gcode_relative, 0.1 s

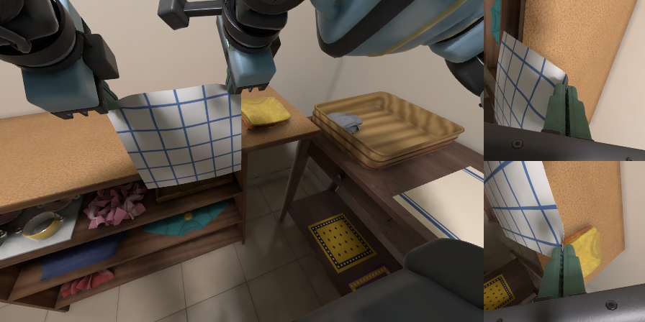R 553 -119 1058, 64 0 -77, 77 1 64, 2. L 554 88 1058, 64 1 -77, 77 1 64, 2. Base. Head -19 45. Camera 227 -26 1191, 67 -23 -70, -32 -95 0

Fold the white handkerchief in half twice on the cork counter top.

T1 G91 G1 X18.2 Y0.3 Z-10.9 A-0.2 B2.3 C0.0 S0.3
T2 G91 G1 X18.1 Y0.0 Z-10.7 A-0.2 B2.1 C0.1 S0.2
